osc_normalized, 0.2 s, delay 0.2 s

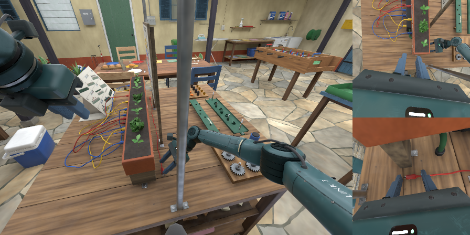R 502 54 37, -24 67 -70, 94 33 -1, 50. L 371 220 412, 50 0 -87, 0 -100 0, 25. Base. Head 0 35. Camera 117 0 580, 82 0 -58, 0 -100 0

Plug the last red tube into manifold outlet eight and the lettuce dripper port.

[-0.002, 0.000, -0.033, 0.000, 0.000, 0.000, 0.10, 0.000, 0.000, 0.000, 0.000, 0.000, 0.000, 0.54, 0.000, 0.000, 0.000, 0.000, 0.000]
